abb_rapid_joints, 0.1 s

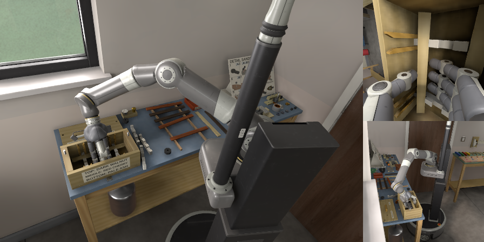R joints -56 64 20 63 -22 95 16, 197 585 46, -53 -22 -82, 76 31 -57, 23, tips 0 -26 176, 30 20 178, 0 21 178, -30 21 178. Torso joints 820. Base. Camera -500 416 866, 75 -17 -63, -13 -99 11
MoveAbsJ [-55.8,64.0,20.2,63.3,-22.0,94.6,15.7], vmax, fine, tool0;
g_MoveTo 22.9;
Set_thumb [0.0,-25.5,175.9];
Set_index [30.3,20.5,177.6];
Set_middle [0.0,20.7,178.0];
Set_ring [-30.3,21.4,177.7];
Set_torso [820.4];
Set_base [0.0,0.0,0.0];

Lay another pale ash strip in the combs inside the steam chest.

MoveAbsJ [-55.7,63.7,20.1,63.1,-22.2,95.3,15.5], vmax, fine, tool0;
g_MoveTo 24.5;
Set_thumb [0.0,-26.5,174.9];
Set_index [30.3,21.3,177.6];
Set_middle [0.0,21.5,178.0];
Set_ring [-30.3,22.1,177.5];
